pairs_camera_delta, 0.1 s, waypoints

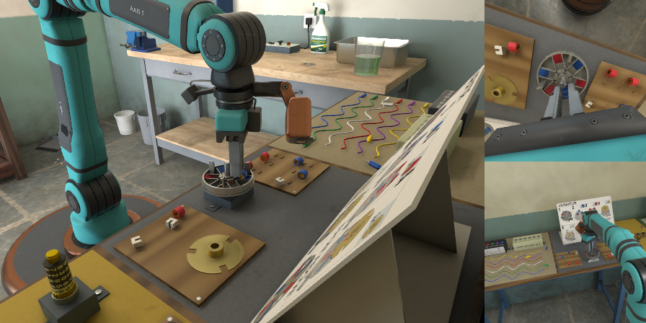R -10 10 654, 3 89 45, 14 -45 88, 13. Camera 371, -3 -89 -45

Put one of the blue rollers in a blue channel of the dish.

position x=+0 y=+2 z=+1 rotation rx=+0.1 ry=+0.1 rz=+0.0 grip=-3
